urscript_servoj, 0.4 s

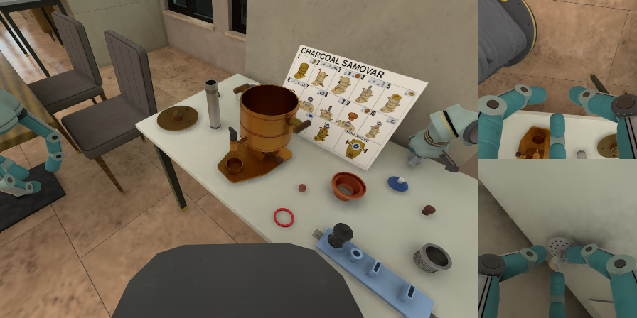R joints 86 58 -112 59 -124 58 109, 601 -633 27, 34 -38 -86, 37 90 -25, 27, tips 0 -22 147, 18 10 146, -19 11 146. L joints 125 66 -89 129 -108 135 99, 313 308 311, 0 0 -100, 14 99 0, 29, tips 0 23 146, 19 -11 146, -20 -11 147. Torso joints 252. Base. Camera 104 -2 566, 67 -1 -74, -2 -100 0
servoj([1.5068, 1.0081, -1.9496, 1.0312, -2.1573, 1.0109, 1.8945]) # right
rq_move(207) # right
set_thumb([0.000, -0.022, 0.147]) # right
set_index([0.018, 0.010, 0.146]) # right
set_middle([-0.019, 0.011, 0.146]) # right
servoj([2.1833, 1.1574, -1.5607, 2.2441, -1.8858, 2.3492, 1.7249]) # left
rq_move(202) # left
set_thumb([0.000, 0.023, 0.146]) # left
set_index([0.019, -0.011, 0.146]) # left
set_middle([-0.020, -0.011, 0.147]) # left
set_torso([0.252])
set_base([0.000, 0.000, 0.0000])

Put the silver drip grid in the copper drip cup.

servoj([1.5055, 1.0076, -1.9497, 1.0306, -2.1580, 1.0097, 1.8957]) # right
rq_move(234) # right
set_thumb([0.000, -0.012, 0.146]) # right
set_index([0.012, 0.007, 0.146]) # right
set_middle([-0.013, 0.008, 0.147]) # right
set_base([0.000, 0.000, -0.0001])
